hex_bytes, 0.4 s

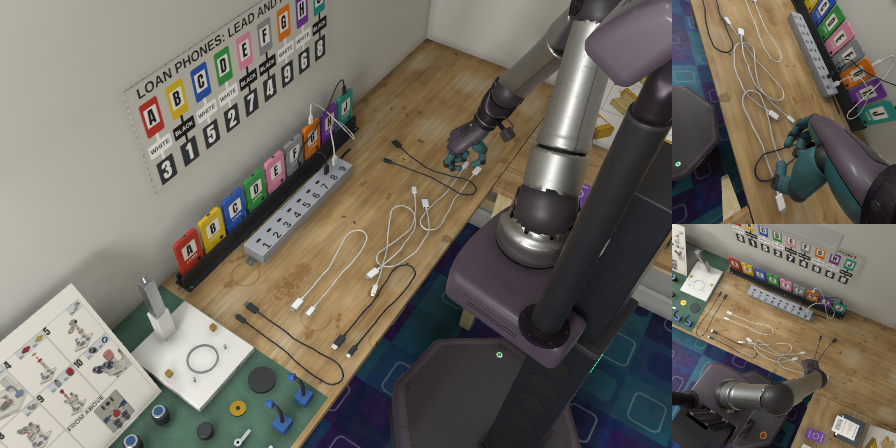R 332 1072 1097, 23 97 1, -97 23 -6, 11, tips 18 29 107, 18 66 108, 6 44 75, -10 40 66, -21 39 60. Base. Camera 1168, 0 76 65, 100 0 0

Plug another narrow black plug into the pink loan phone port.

74593F7A37F495FE07E29800800800800800800800800800800800800800800800800800800
